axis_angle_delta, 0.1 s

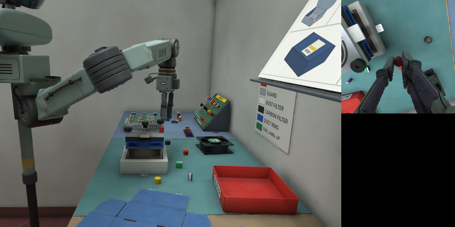R 640 105 154, -1 0 -100, 36 93 -1, 13. Base. Camera 592 -880 366, 7 98 -21, 100 -6 3

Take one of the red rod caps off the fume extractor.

position: 3.6 2.3 -3.6; rotation: 0.00 -0.12 -0.99 6.1; gripper: 0.8
base: 0.0 0.0 0.0
